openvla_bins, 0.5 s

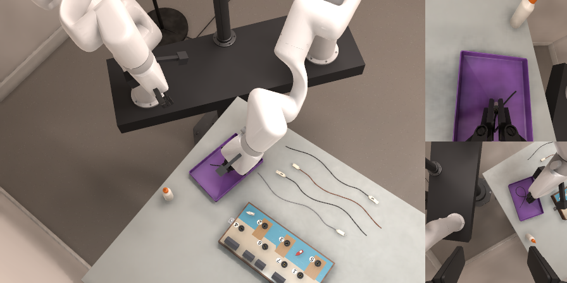R -138 -141 1313, 27 36 89, 36 82 -44, 89. L 47 75 1484, -43 44 79, -65 -76 7, 5. Camera 1419, -9 -42 -90

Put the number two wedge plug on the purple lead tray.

128 128 128 128 128 128 255 128 128 128 128 128 128 126
